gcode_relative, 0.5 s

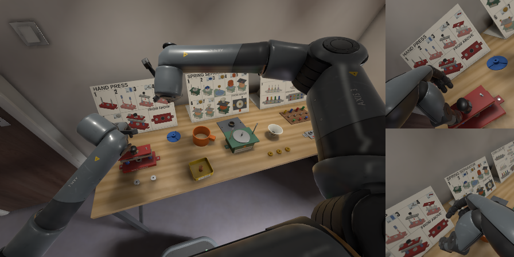R 638 -17 316, 47 52 -72, 60 -78 -18, 27, tips 17 17 123, 26 76 125, 6 44 75, -13 40 66. L 553 156 178, 1 -1 -100, -100 -3 -1, 52, tips 17 -12 124, 27 -81 125, 6 -81 125, -13 -40 66. Base. Head -14 47. Camera 128 -20 656, 66 -17 -73, -25 -97 0

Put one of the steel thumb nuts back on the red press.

T1 G91 G1 X0.0 Y0.0 Z0.0 A0.0 B0.0 C0.0 S26.5
T2 G91 G1 X0.3 Y0.0 Z-0.1 A0.0 B0.0 C0.0 S61.5
T2 M100 (thumb) -0.1 19.1 -0.4
T2 M100 (index) 2.2 -19.1 0.8
T2 M100 (middle) 0.0 33.6 -30.0
